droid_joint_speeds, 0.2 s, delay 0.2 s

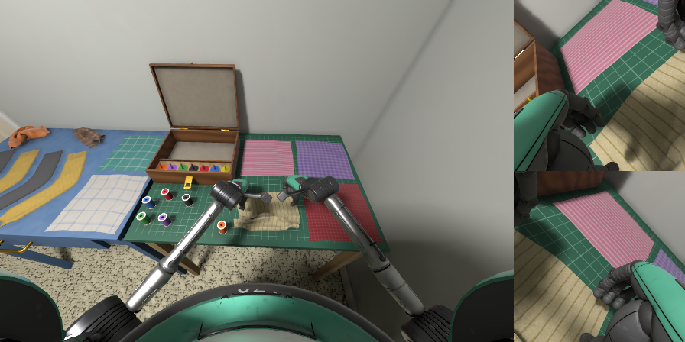R joints 2 21 -23 110 12 -64 16, 440 -127 47, 0 3 -100, 97 24 1, 46, tips 15 16 124, 21 78 125, 4 78 125, -13 78 122, -27 80 109. L joints 5 13 -34 107 -6 -71 32, 426 48 45, -1 -2 -100, -99 11 1, 46, tips 15 -16 124, 21 -77 126, 4 -77 125, -13 -78 122, -27 -80 109. Torso joints 358. Base. Head 0 48. Camera 91 0 612, 65 0 -76, 0 -100 0

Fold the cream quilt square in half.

[-0.01, -0.03, -0.03, -0.15, -0.03, 0.15, -0.01, 0.52, 0.000, 0.000, 0.000, 0.000, 0.000, 0.000, 0.000, 0.000, 0.000, 0.000, 0.000, 0.000, 0.000, 0.000, 0.000, 0.01, 0.02, -0.05, -0.14, -0.01, 0.14, 0.06, 0.52, 0.000, 0.000, 0.000, 0.000, 0.000, 0.000, 0.000, 0.000, 0.000, 0.000, 0.000, 0.000, 0.000, 0.000, 0.000, -0.003, 0.000, 0.000, 0.00, 0.00, 0.00]
